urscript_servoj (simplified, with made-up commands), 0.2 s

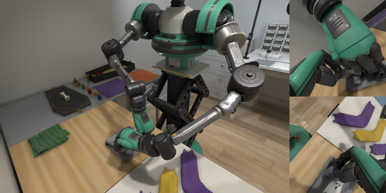R joints 72 -1 -93 70 72 -72 -17, 407 111 829, 0 -48 -88, 2 88 -48, 0, tips 15 41 123, 22 56 125, 5 55 125, -12 52 122, -28 54 110. L joints 52 45 -72 69 -36 51 80, 508 124 834, 9 -49 -87, -15 85 -50, 0, tips 16 -42 122, 21 -57 125, 5 -56 124, -12 -52 122, -28 -54 109. Torso joints 304. Base. Camera 771 537 1330, -59 -63 -50, -71 70 -5
right: servoj([1.2496, -0.0146, -1.6153, 1.2165, 1.2561, -1.2603, -0.2958])
right: rq_move(255)
right: set_thumb([0.015, 0.041, 0.123])
right: set_index([0.022, 0.056, 0.125])
right: set_middle([0.005, 0.055, 0.125])
right: set_ring([-0.012, 0.052, 0.122])
right: set_little([-0.028, 0.054, 0.110])
left: servoj([0.9132, 0.7884, -1.2600, 1.2094, -0.6247, 0.8984, 1.3967])
left: rq_move(255)
left: set_thumb([0.016, -0.042, 0.122])
left: set_index([0.021, -0.057, 0.125])
left: set_middle([0.005, -0.056, 0.124])
left: set_ring([-0.012, -0.052, 0.122])
left: set_little([-0.028, -0.054, 0.109])
set_torso([0.304])
set_base([0.000, 0.000, 0.0000])

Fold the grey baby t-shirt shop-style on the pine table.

right: servoj([1.2366, -0.0745, -1.6302, 1.1365, 1.2485, -1.2629, -0.3073])
right: set_thumb([0.017, 0.054, 0.118])
right: set_index([0.020, 0.049, 0.123])
right: set_middle([0.005, 0.053, 0.123])
right: set_ring([-0.013, 0.052, 0.122])
left: servoj([0.8807, 0.7675, -1.2349, 1.1385, -0.5902, 0.9484, 1.3314])
left: set_thumb([0.017, -0.052, 0.118])
left: set_index([0.020, -0.049, 0.122])
left: set_middle([0.004, -0.054, 0.124])
set_base([0.000, 0.000, -0.0001])
